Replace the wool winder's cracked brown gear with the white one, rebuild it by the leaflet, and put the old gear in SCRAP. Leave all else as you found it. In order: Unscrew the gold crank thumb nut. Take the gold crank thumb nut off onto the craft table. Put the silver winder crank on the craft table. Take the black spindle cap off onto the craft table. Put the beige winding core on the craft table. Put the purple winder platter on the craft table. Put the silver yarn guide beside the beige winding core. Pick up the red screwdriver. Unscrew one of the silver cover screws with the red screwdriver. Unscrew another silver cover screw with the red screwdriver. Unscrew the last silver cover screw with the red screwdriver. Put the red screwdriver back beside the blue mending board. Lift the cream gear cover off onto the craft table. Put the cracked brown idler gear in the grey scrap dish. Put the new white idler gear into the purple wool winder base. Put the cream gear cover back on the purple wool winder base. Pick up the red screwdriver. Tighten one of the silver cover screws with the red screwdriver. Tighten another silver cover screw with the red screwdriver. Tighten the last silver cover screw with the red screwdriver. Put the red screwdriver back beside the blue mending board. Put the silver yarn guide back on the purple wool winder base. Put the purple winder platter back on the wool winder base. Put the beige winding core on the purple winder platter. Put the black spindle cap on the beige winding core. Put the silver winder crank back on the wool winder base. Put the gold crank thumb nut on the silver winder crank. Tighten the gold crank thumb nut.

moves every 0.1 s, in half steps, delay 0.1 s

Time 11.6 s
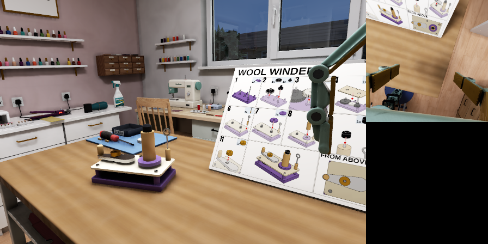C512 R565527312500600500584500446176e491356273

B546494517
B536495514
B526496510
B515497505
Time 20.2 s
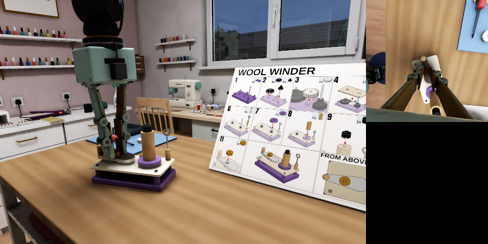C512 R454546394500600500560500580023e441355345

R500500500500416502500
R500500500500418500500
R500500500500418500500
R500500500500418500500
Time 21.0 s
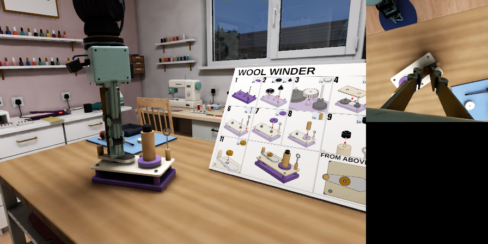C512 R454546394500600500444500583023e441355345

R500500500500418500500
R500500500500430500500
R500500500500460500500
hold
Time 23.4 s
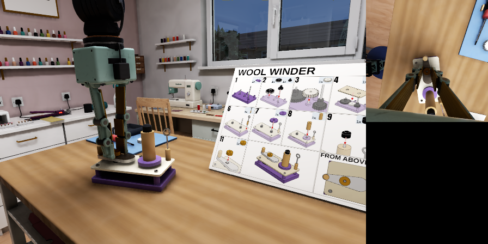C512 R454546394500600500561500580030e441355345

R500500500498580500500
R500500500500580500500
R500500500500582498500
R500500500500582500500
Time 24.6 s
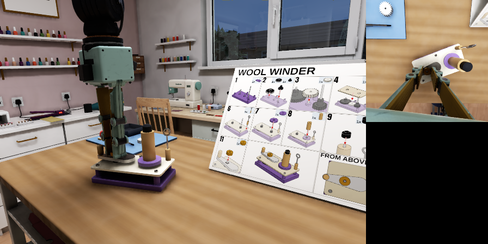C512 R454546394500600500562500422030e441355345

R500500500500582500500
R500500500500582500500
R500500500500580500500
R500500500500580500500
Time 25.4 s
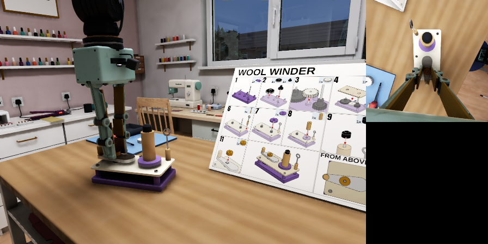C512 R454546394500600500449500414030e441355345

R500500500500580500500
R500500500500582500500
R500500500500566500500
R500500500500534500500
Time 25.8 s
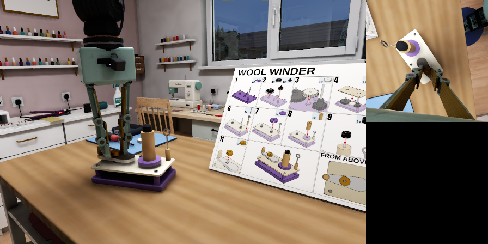C512 R454546394500600500410500457030e441355345

R500500500500508500470
R500500500500500500500
hold
hold
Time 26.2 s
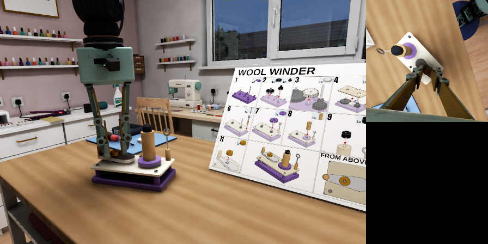C512 R454546394500600500406500465024e441355345

hold
hold
R500500500500484500500
R500500500500452500500
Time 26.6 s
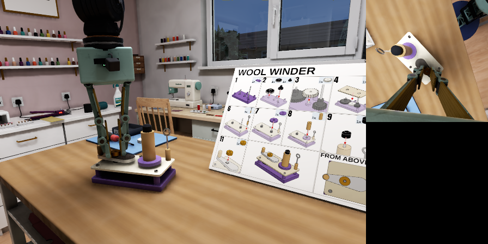C512 R454546394500600500407500464023e441355345

R500500500500426500500
R500500500500416500500
R500500500500416500500
R500500500500416500500
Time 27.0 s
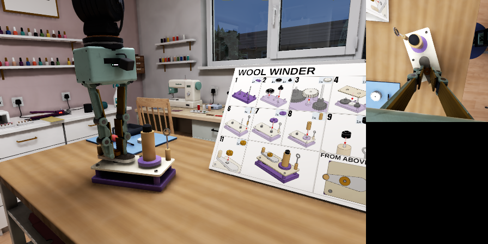C512 R454546394500600500438500422023e441355345

R500500500500416500500
R500500500500416500500
R500500500500416500500
R500500500500416500500
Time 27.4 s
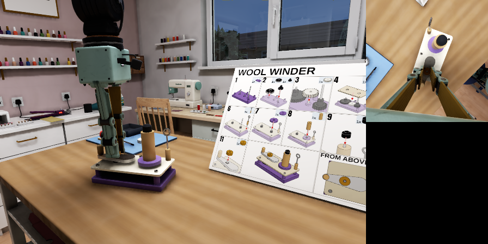C512 R454546394500600500495500400023e441355345

R500500500500416500500
R500500500500416500500
R500500500500416500500
R500500500500416500500
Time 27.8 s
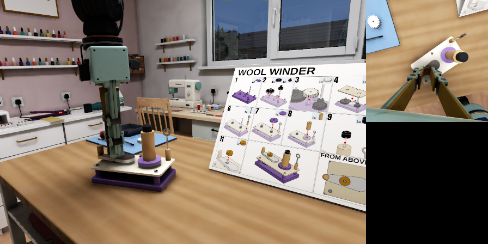C512 R454546394500600500555500416023e441355345

R500500500500416500500
R500500500500416500500
R500500500500416500500
R500500500500416500500
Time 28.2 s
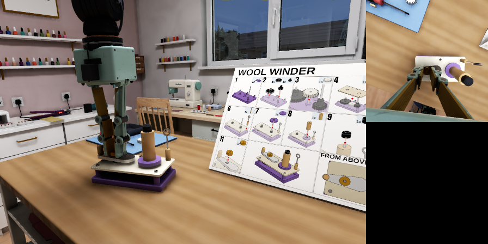C512 R454546394500600500593500464023e441355345

R500500500500414500500
R500500500500416500500
R500500500500416500500
R500500500500416500500
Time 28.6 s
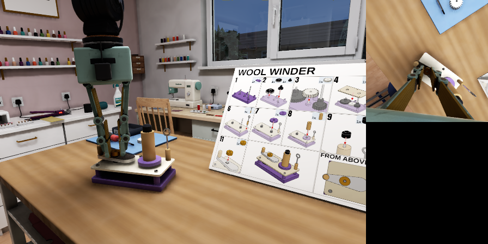C512 R454546394500600500597500526023e441355345

R500500500500416500500
R500500500500416500500
R500500500500416500500
R500500500500416500500
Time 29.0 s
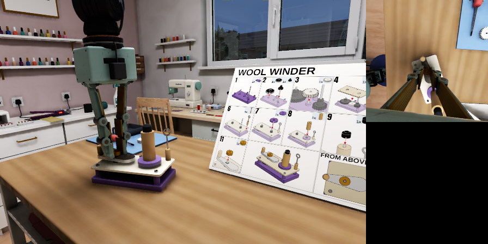C512 R454546394500600500563500577023e441355345

R500500500500416500500
R500500500500416500500
R500500500500414498500
R500500500500414500500
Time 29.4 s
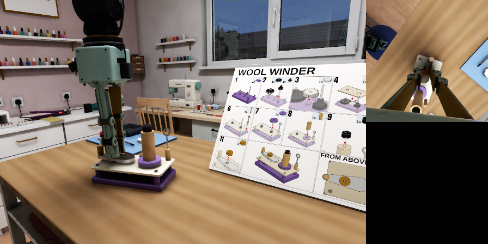C512 R454546394500600500506500600023e441355345

R500500500500416502500
R500500500500418500500
R500500500500416498500
R500500500500414500500
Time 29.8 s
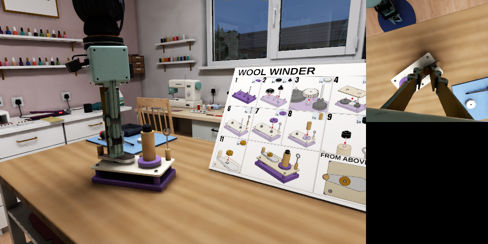C512 R454546394501600500447500585023e441355345

R500500500500416502500
R500500500500430500500
R500500500500460498500
hold
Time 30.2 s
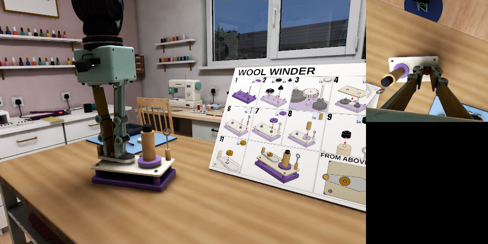C512 R454546394500600500410500544023e441355345

R500500500500500500500
hold
hold
R500500500500500500510
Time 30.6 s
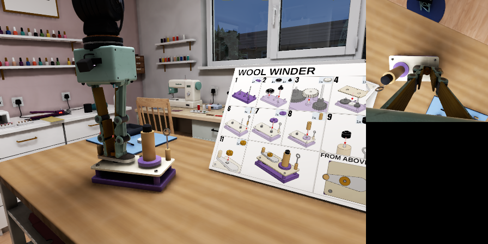C512 R454546394500600500409500542023e441355345

R500500500500500500507
hold
hold
hold
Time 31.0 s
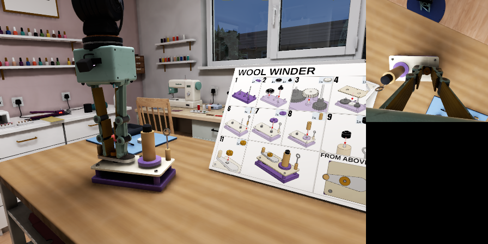C512 R454546394500600500409500542030e440355345

hold
R500500500500512500500
R500500500500544500500
R500500500500570500500
R500500500500580500500
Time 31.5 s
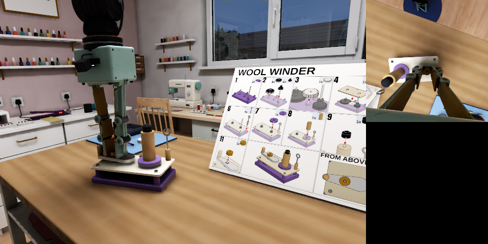C512 R454546394500600500416500554030e440355345

R500500500500582500500
R500500500500582500500
R500500500500582500500
R500500500500582500500
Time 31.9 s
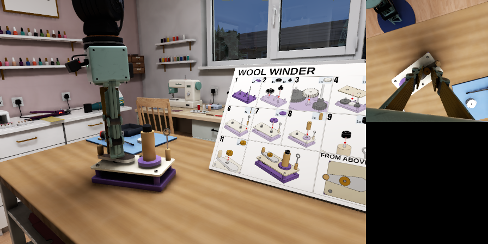C512 R454546394500600500462500592030e441355345

R500500500500580500500
R500500500500580500500
R500500500500582500500
R500500500500582500500
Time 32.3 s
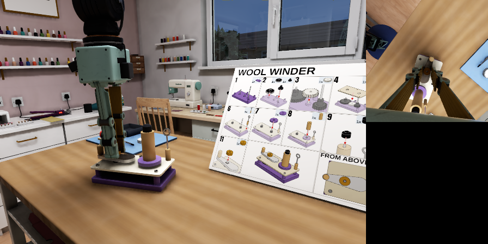C512 R454546394500600500521500598030e441355345

R500500500500580500500
R500500500500580500500
R500500500500582500500
R500500500500582500500
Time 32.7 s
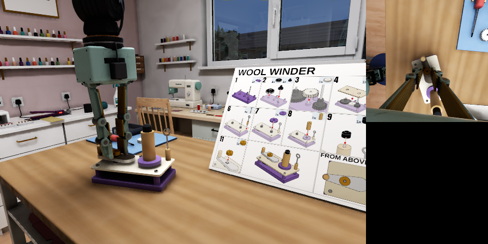C512 R454546394500600500573500569030e441355345

R500500500500580500500
R500500500500580500500
R500500500498582500500
R500500500498582500500
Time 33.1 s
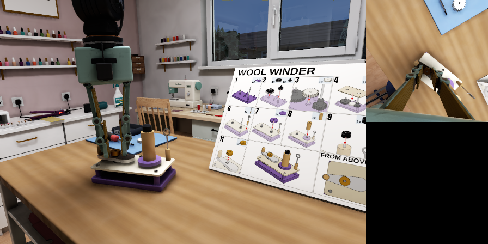C512 R454546394500600500599500515030e441355345

R500500500500580500500
R500500500500580500500
R500500500500582500500
R500500502500582500500
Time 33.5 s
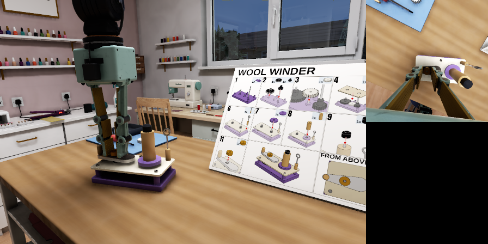C512 R454546394500600500590500457030e441355345

R500500500500580500500
R500500500500580500500
R500500500500582500500
R500500500500582500500
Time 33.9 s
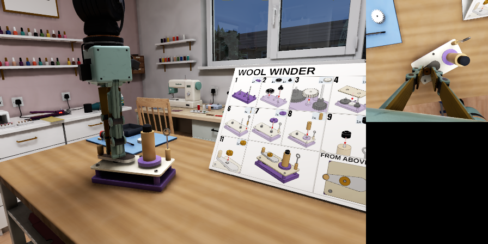C512 R454546394500600500549500413030e441355345

R500500500500582500500
R500500500500580500500
R500500500500580500500
R500500500500580500500
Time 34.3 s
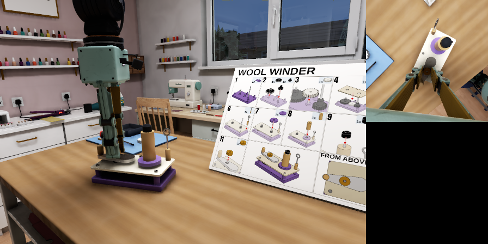C512 R454546394500600500491500400030e441355345

R500500500500582500500
R500500500500582500500
R500500500500580500500
R500500500500580500500
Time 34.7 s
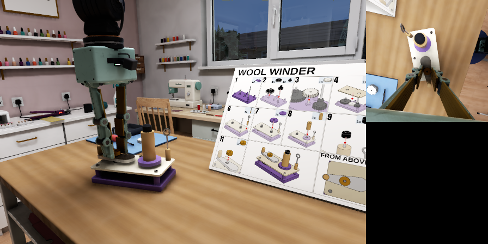C512 R454546394500600500436500423030e441355345

R500500500500578500500
R500500500500552500500
R500500500500520500470
hold
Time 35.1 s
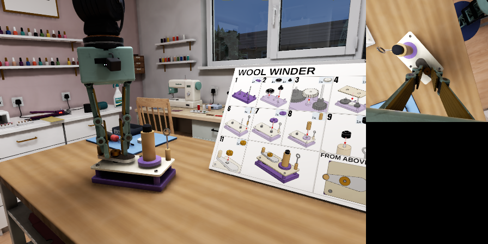C512 R454546394500600500406500465030e441355345

hold
hold
hold
hold
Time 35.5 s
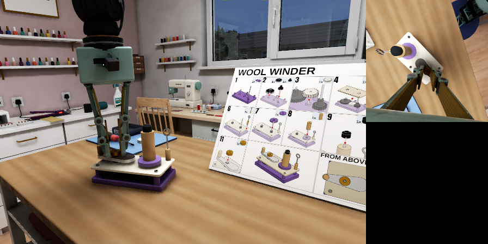C512 R454546394500600500406500466023e441355345

R500498500500496500500
R500498500500468500500
R500498500500438500500
R500498500500422500500
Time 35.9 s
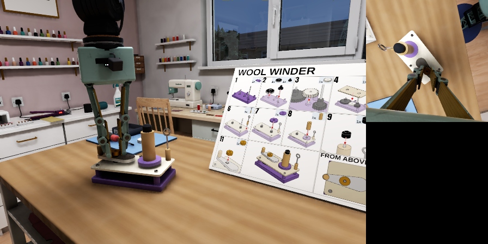C512 R454546394500600500412500452023e441355345

R500498500500418500500
R500498500500418500500
R500498500500420500500
R500498500500420500500
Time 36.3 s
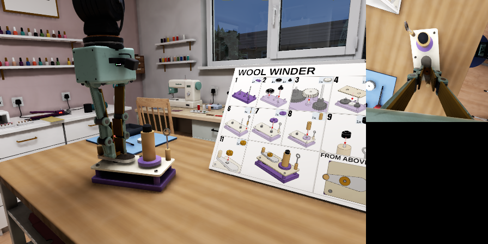C512 R454546394500600500455500411023e441355345

R500498500500418500500
R500498500500418500500
R500498500500418500500
R500498500500418500500
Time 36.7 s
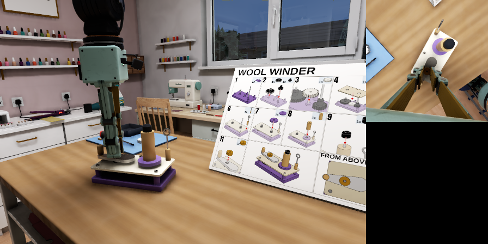C512 R454546394500600500514500401023e441355345

R500498500500420500500
R500498500500420500500
R500498500500418500500
R500498500500418500500
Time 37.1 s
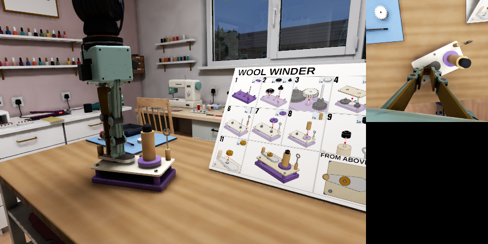C512 R454546394500600500567500426023e441355345

R500498500500420500500
R500498500500420500500
R500498500500418500500
R500498500500418500500
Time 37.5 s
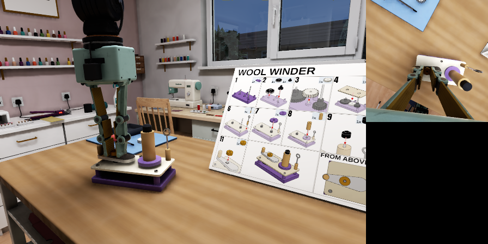C512 R454546394500600500597500477023e440355345

R500498500500418500500
R500498500500420500500
R500498500500420500500
R500498500500418500500
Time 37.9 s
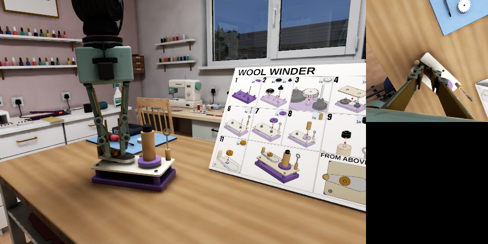C512 R454546394500600500593500536023e440355345

R500498500500418502500
R500498500500418500500
R500498500500420500500
R500498500500418500500
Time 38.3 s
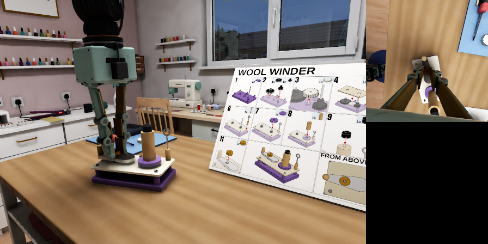C512 R454546394500600500556500583023e441355345

R500498500500418500500
R500498500500420500500
R500498500500418498500
R500498500500418502500
